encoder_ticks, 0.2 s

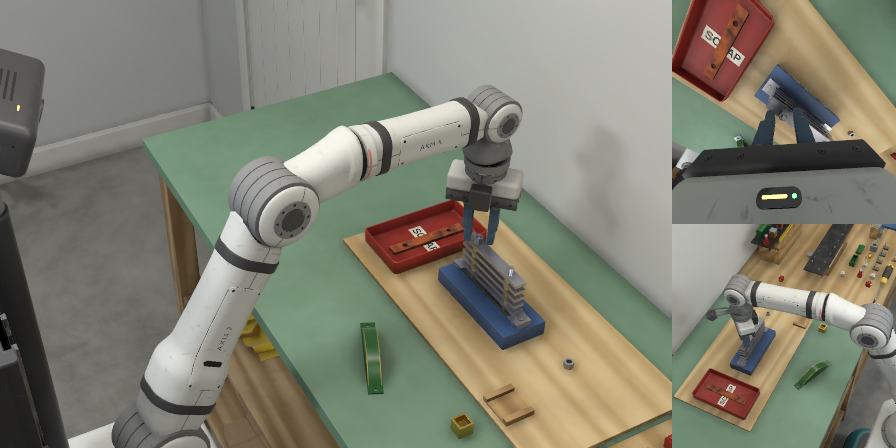R joints -6 25 70 0 85 141, 634 62 130, 0 0 -100, 71 -70 0, 26. Torso joints 294. Base. Camera -149 -980 1154, 36 70 -62, 89 -46 -1
1978,2338,2840,2048,3016,3651,26,294,0,0,2048

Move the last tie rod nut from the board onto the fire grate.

1987,2338,2817,2047,3039,3585,30,294,0,0,2048
